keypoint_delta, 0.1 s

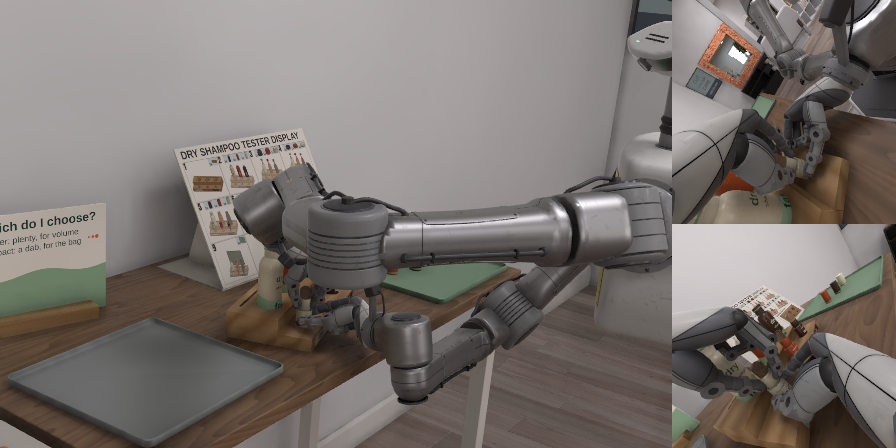R -6 616 1487, -93 28 26, 27 0 96, 11, tips 16 33 133, 17 70 135, 7 49 68, -11 46 60. L -12 582 1486, -10 95 28, -83 8 -56, 11, tips 16 -37 134, 26 -64 135, 6 -64 135, -11 -47 60. Base. Camera 1497, 2 28 96, 100 -7 0

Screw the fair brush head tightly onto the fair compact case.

R500500501504500509498500489t502516495i502486496m500500500r500500500 L486500500535500515522501489t502481494i498511496m501509496r500500500 B500500500
